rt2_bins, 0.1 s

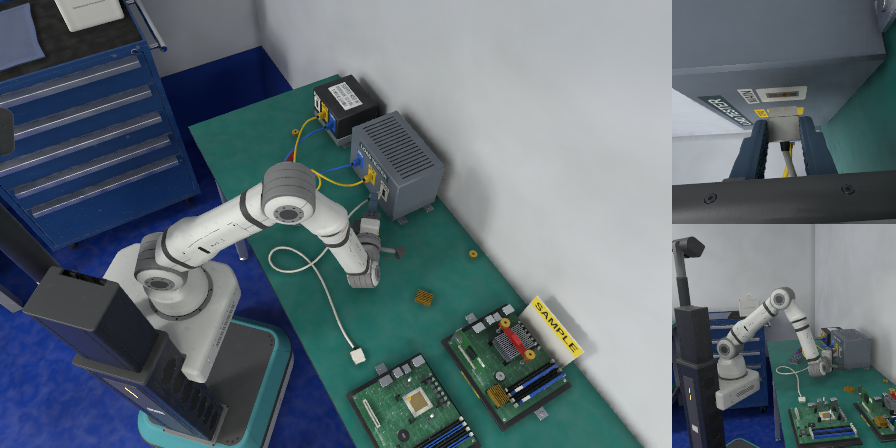R 412 -429 72, 99 10 1, 2 -1 -100, 27. Base. Camera -368 -507 1142, 53 12 -84, 25 -97 2

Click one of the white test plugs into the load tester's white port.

0 129 126 128 128 128 128 255 128 128 128
